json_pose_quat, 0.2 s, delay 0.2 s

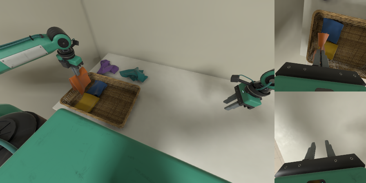R 544 -308 172, 1 14 -99, 100 1 1, 32. L 408 538 219, 0 15 -99, 6 -99 -15, 3. Base. Head 22 52. Camera 123 29 622, 57 23 -79, 38 -93 0
{"right": {"position": [0.544, -0.308, 0.172], "rotation": [0.047, -0.701, -0.709, -0.052], "gripper": 0.032}, "left": {"position": [0.408, 0.538, 0.219], "rotation": [0.075, -0.997, -0.031, -0.002], "gripper": 0.003}, "base": [0.000, 0.000, 0.000], "head": [0.385, 0.906]}

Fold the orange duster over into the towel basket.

{"right": {"rotation": [0.048, -0.701, -0.709, -0.052]}, "left": {"position": [0.406, 0.559, 0.162], "rotation": [0.093, -0.995, -0.023, 0.002], "gripper": 0.005}}
